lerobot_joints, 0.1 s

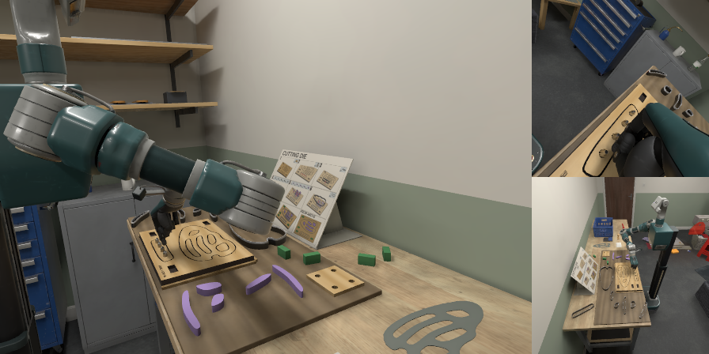R joints 62 24 -93 125 63 -57 -4, 261 129 77, 1 -1 -100, -25 97 -1, 0, tips 23 46 82, 17 48 125, 6 44 78, -10 40 70, -23 39 61. Torso joints 818. Base. Camera 108 -782 416, 46 87 -19, 88 -48 -5
{"j1.pos": 61.8, "j2.pos": 23.6, "j3.pos": -93.1, "j4.pos": 124.6, "j5.pos": 62.5, "j6.pos": -56.9, "j7.pos": -3.8, "grip.pos": 0, "thumb_x.pos": 23.3, "thumb_y.pos": 46.3, "thumb_z.pos": 81.5, "index_x.pos": 17.2, "index_y.pos": 48.5, "index_z.pos": 124.5, "middle_x.pos": 6.0, "middle_y.pos": 43.6, "middle_z.pos": 77.6, "ring_x.pos": -9.9, "ring_y.pos": 39.5, "ring_z.pos": 69.7, "little_x.pos": -22.9, "little_y.pos": 38.7, "little_z.pos": 61.3, "t1.pos": 818.3, "forward.pos": 0.0, "left.pos": 0.0, "turn_left.pos": 0.0}

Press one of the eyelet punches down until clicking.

{"j1.pos": 61.7, "j2.pos": 23.6, "j3.pos": -93.2, "j4.pos": 124.5, "j5.pos": 62.3, "j6.pos": -56.7, "j7.pos": -4.0, "grip.pos": 0, "thumb_x.pos": 20.9, "thumb_y.pos": 44.0, "thumb_z.pos": 80.7, "index_x.pos": 17.8, "index_y.pos": 46.1, "index_z.pos": 124.3, "middle_x.pos": 6.0, "middle_y.pos": 43.2, "middle_z.pos": 74.5, "ring_x.pos": -9.9, "ring_y.pos": 39.7, "ring_z.pos": 66.0, "little_x.pos": -22.4, "little_y.pos": 38.7, "little_z.pos": 60.9, "t1.pos": 818.3, "forward.pos": 0.0, "left.pos": 0.0, "turn_left.pos": 0.0}
